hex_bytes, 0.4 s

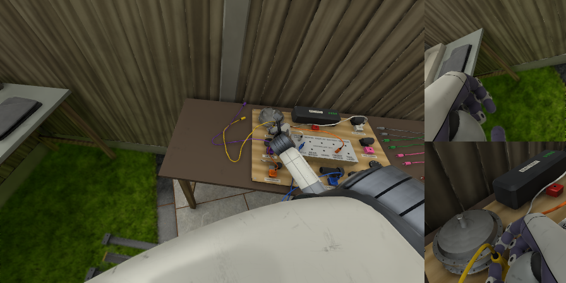R 298 629 528, -30 67 68, 92 0 40, 0, tips 17 37 106, 19 57 109, 7 45 63, -10 43 56, -22 42 50. L -563 338 66, 0 100 0, 37 0 -93, 10, tips 17 -29 107, 18 -65 108, 6 -43 74, -10 -40 66, -21 -40 59. Base. Head -22 55. Camera 1474, 0 82 57, 100 0 0

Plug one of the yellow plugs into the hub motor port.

7E280B7FD8077FF872FEC800800800800800800800800800800800800800800800800800800800800800E53800800800800800800800800800800800800800800800800800800800800
